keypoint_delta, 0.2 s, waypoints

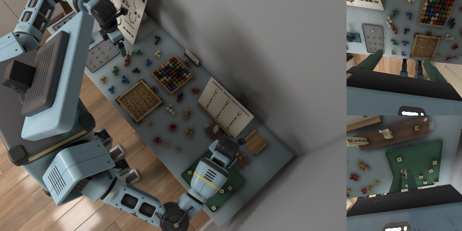R 160 1180 213, -1 100 0, 68 0 -74, 15. L -277 1018 685, 0 100 0, 58 0 -82, 110. Base. Camera 1310, -3 94 33, 100 3 0

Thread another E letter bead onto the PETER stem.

R526478543512500488493500511 L500500500 B500500500
